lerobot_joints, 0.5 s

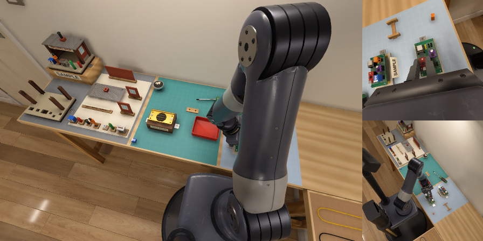R joints -23 41 119 -51 50 -23, 343 -24 49, 2 -64 -77, -100 -1 -2, 18. Torso joints 547. Base. Head 14 60. Camera 4 169 706, 49 12 -86, 24 -97 0
{"j1.pos": -22.9, "j2.pos": 40.8, "j3.pos": 119.2, "j4.pos": -51.4, "j5.pos": 49.7, "j6.pos": -22.9, "grip.pos": 16, "t1.pos": 547.0, "forward.pos": 0.0, "left.pos": 0.0, "turn_left.pos": 0.0, "pan.pos": 13.9, "tilt.pos": 59.7}

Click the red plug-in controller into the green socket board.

{"j1.pos": -22.1, "j2.pos": 39.5, "j3.pos": 119.8, "j4.pos": -50.2, "j5.pos": 48.5, "j6.pos": -24.8, "grip.pos": 0, "t1.pos": 546.4, "forward.pos": 0.0, "left.pos": 0.1, "turn_left.pos": 0.0, "pan.pos": 13.8, "tilt.pos": 59.7}
